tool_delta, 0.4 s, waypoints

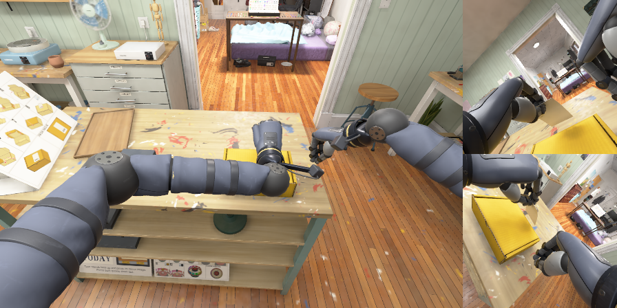R 253 445 473, -4 100 6, -45 -7 89, 0, tips 14 43 123, 21 52 126, 4 51 125, -13 51 122, -28 53 109. L 116 399 526, 5 64 76, -4 77 -64, 0, tips 15 -42 123, 20 -52 125, 4 -53 125, -12 -48 120, -27 -51 109. Base. Head -1 42. Camera 592, 0 67 74, 100 0 0

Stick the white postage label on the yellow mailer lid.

R500500500t500503499i500497499m500500500r500500500l500500500 L501551520501499499500t503485494i499513494m500504497l500500500
